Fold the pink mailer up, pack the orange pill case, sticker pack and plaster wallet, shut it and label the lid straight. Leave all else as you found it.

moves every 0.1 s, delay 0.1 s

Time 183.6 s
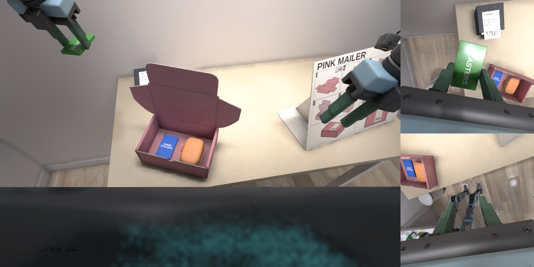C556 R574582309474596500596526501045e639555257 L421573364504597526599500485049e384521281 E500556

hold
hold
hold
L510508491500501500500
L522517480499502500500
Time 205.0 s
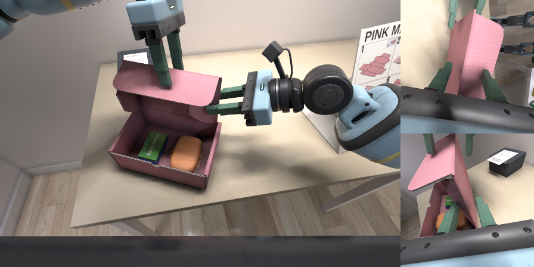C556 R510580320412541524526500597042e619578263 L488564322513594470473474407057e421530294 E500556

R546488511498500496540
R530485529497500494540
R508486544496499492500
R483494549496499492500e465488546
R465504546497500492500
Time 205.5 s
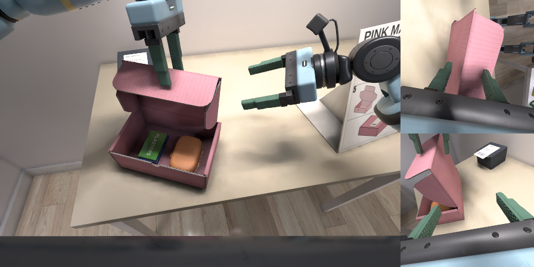C556 R528574331415549522526502597110e623571264 L488564322513594470473474407057e421530294 E500556

R455512541497500493500
R451519535497500493500
R449527528497500493500
R450533520498501493500
R456541508498501493500
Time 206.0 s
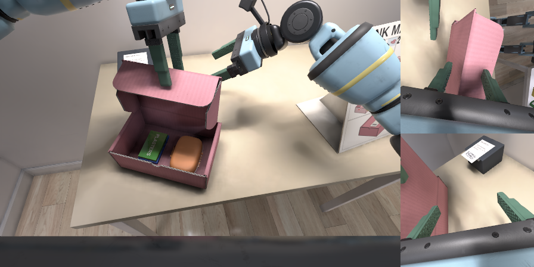C556 R505581351422561517525505597110e596567285 L488564322513594470473474407057e421530294 E500556

R464547496498500493500e469508505
R475547485498500494500e483512499
R484540479498500495500e495515494
R492525480e501512495
R496508487e504505497 L499502499
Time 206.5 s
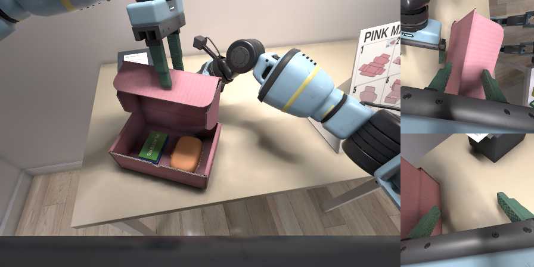C556 R488604348430570514526507596110e582573287 L488565322513594470473474407057e421530294 E500556

R499501494 L496507490504499499500
L493512481507498499500
L492515478509499498500
L493517480510500497500
L494520482512500496500
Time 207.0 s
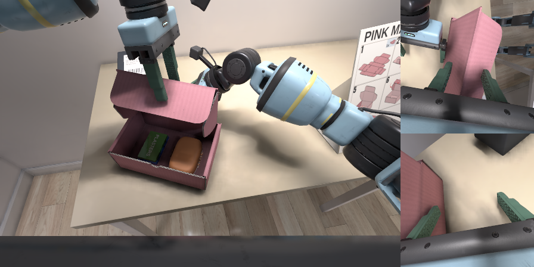C556 R487606345431571514526507596110e583574286 L486568315515596478474482405057e412533292 E500556

L495522484514500496500
L496523486514500497500e476507489
L497523487513500497497
L497524491513501496508
L498525494513501496500
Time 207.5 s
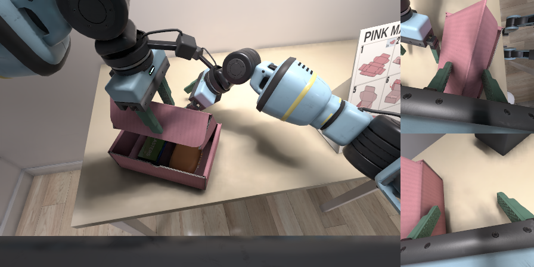C556 R487606345431571514526506596110e583574286 L483578306521598502474507404057e398537286 E500556

L499523496512500496500
L499521497511500497506
L499519498509500498500
L500516500507500498500
L500514501505500498500
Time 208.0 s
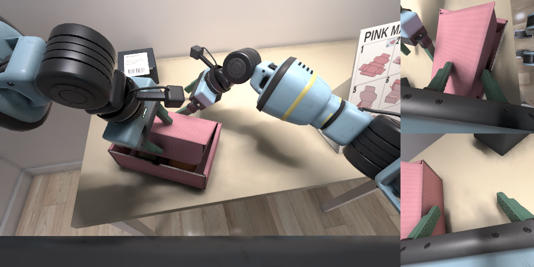C556 R487606345431571514527507596109e583574286 L482587302527593523475530408058e391542281 E500556

L500512501504500499500
L501509502
hold
hold
L499504496501500499500
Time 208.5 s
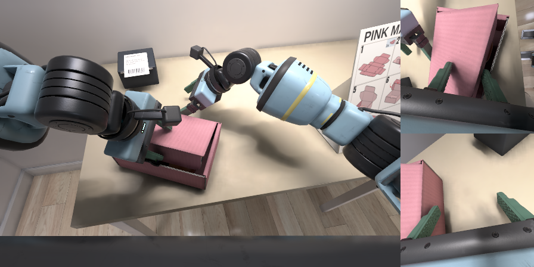C556 R487606345431571514526507596109e583574286 L482591301529591529475536410057e389545280 E500556

L497504490502500499500
L497505491495500501500
L499506495488500503490
L500507498484500505500e510496508
L500508499482500505503e513495509
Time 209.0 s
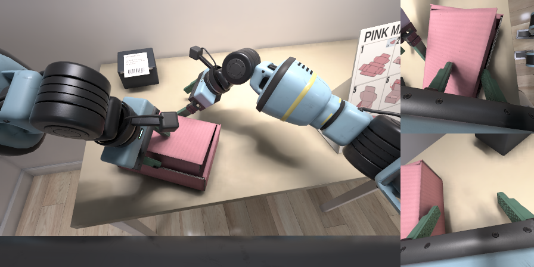C556 R487606345431571514526507596110e583574286 L481592297528593523475531408053e389546279 E500556

L500508499485500504500e511499507
Le505503503
L501503501497500501500
hold
hold
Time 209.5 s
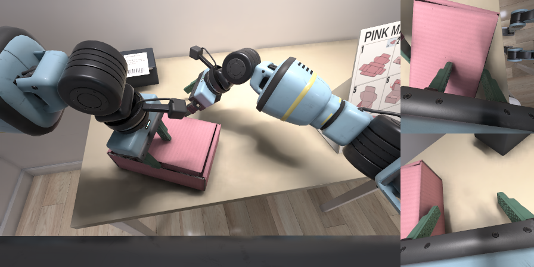C556 R487606345431571514526507596110e583574286 L481595297522597505474511404056e392545282 E500556

L500503500490500503500
L499505499480500505500
L500505499481500504500
L500503499487500503500
hold
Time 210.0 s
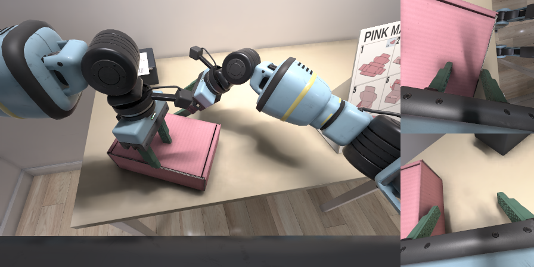C556 R487606345431571514526507596110e583574286 L480596297517597484474489404056e397546285 E500556

hold
hold
L500502500499500500500
hold
L500502500497500501500
